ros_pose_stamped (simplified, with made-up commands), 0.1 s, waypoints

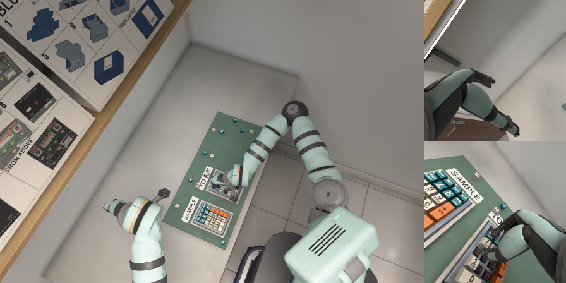R 421 -220 902, -14 0 -99, 99 -2 -14, 15, tips 12 18 104, 13 56 104, 6 36 62. L 566 72 1302, 0 0 -100, -100 0 0, 81, tips 13 10 103, 18 -89 104, 3 -90 105. Base. Camera 262 160 2113, 20 -41 -89, -92 -40 -3
right_pose: {position: {x: 0.4212, y: -0.2202, z: 0.9021}, orientation: {x: -0.711, y: -0.700, z: 0.049, w: 0.047}}
right_gripper: {position: 0.0154}
right_thumb: {thumb_x: 0.0124, thumb_y: 0.0184, thumb_z: 0.1044}
right_index: {index_x: 0.0128, index_y: 0.0563, index_z: 0.1038}
right_middle: {middle_x: 0.0057, middle_y: 0.0365, middle_z: 0.0621}
left_pose: {position: {x: 0.5662, y: 0.0718, z: 1.3016}, orientation: {x: -0.707, y: 0.707, z: 0.000, w: 0.002}}
left_gripper: {position: 0.0806}
left_thumb: {thumb_x: 0.0127, thumb_y: 0.0103, thumb_z: 0.1033}
left_index: {index_x: 0.0178, index_y: -0.0890, index_z: 0.1043}
left_middle: {middle_x: 0.0034, middle_y: -0.0895, middle_z: 0.1052}
base: {forward: 0.0000, left: 0.0000, turn_left: 0.000}

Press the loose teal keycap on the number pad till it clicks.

right_pose: {position: {x: 0.4186, y: -0.2208, z: 0.9047}, orientation: {x: -0.710, y: -0.699, z: 0.058, w: 0.055}}
right_gripper: {position: 0.0209}
right_thumb: {thumb_x: 0.0126, thumb_y: 0.0185, thumb_z: 0.1044}
right_index: {index_x: 0.0128, index_y: 0.0672, index_z: 0.1068}
right_middle: {middle_x: 0.0056, middle_y: 0.0366, middle_z: 0.0614}
left_pose: {position: {x: 0.5672, y: 0.0715, z: 1.3017}, orientation: {x: -0.707, y: 0.707, z: 0.001, w: 0.000}}
base: {forward: 0.0001, left: 0.0001, turn_left: 0.000}
